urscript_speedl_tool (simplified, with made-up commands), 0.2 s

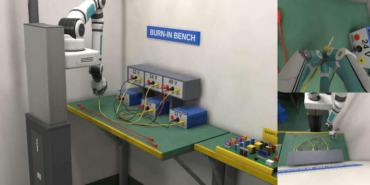R -252 638 2431, 2 76 65, 94 20 -27, 7, tips 0 -11 146, 10 -3 145, 7 9 145, -6 12 146, -11 -6 146. Base. Camera 752, 0 25 97, 100 -1 0

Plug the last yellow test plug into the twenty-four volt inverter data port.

speedl(in_tool([0.051, 0.065, 0.006, -0.35, 0.15, 0.47]), a=5)
rq_move(255)
set_thumb([0.000, 0.000, 0.000])
set_index([0.000, 0.000, 0.000])
set_middle([0.000, 0.000, 0.000])
set_ring([0.000, 0.000, 0.000])
set_little([0.000, 0.000, 0.000])
set_base([0.000, 0.000, 0.00])
